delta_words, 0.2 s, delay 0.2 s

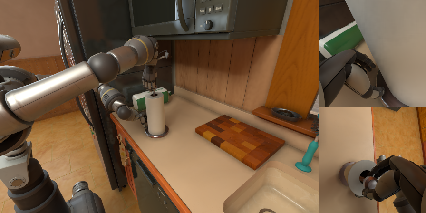R -45 249 760, 4 88 47, -17 47 -86, 30, tips 14 19 104, 18 61 106, 4 62 106, -11 55 102, -24 57 91. L -102 500 798, 38 92 8, -24 19 -95, 47, tips 12 -9 104, 18 -68 106, 3 -69 105, -10 -69 102, -23 -71 91. Camera 1440, -2 43 90, 100 6 0

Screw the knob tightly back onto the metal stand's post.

R left 2 down 1 away 1 cw 52 close 15t500513497i499492499m500494499r500500500l500500500 L down 3 away 1 tipaway 0 open 1t498501501m500500500r500500500l500500500
